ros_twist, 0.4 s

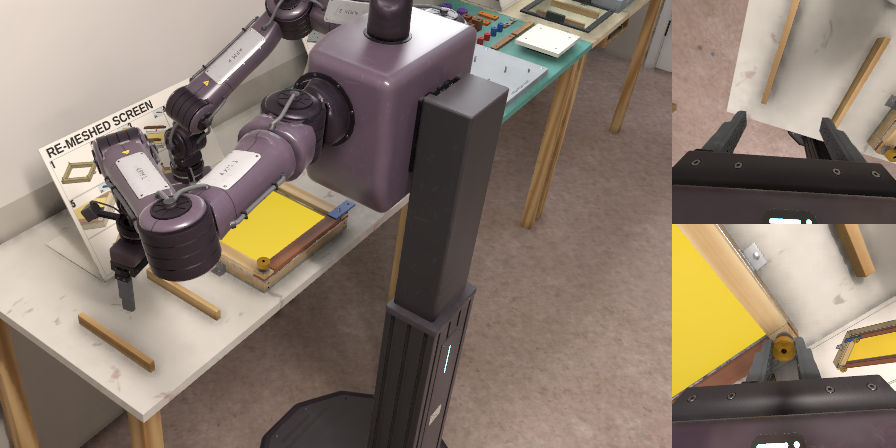R 433 111 71, 0 0 -100, 50 87 0, 25. L 268 388 166, 0 0 -100, 26 -97 0, 90. Base. Camera -576 1069 1131, 44 -66 -61, -80 -59 7

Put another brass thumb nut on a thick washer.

right_twist: {linear: {x: 0.000, y: 0.000, z: -0.009}, angular: {x: 0.00, y: 0.00, z: -0.70}}
right_gripper: {position: 0.000}
left_twist: {linear: {x: 0.000, y: 0.000, z: 0.000}, angular: {x: 0.00, y: 0.00, z: 0.00}}
left_gripper: {position: 0.090}
cmd_vel: {linear: {x: 0.000, y: 0.000}, angular: {z: 0.000}}
